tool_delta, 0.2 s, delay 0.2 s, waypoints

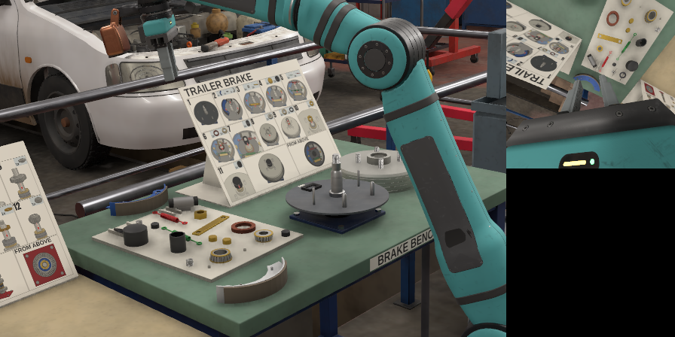R -196 342 1799, 14 99 -1, -9 0 -100, 32. Camera 1466, -2 30 95, 100 5 0

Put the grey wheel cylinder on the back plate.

R483500621503505481500
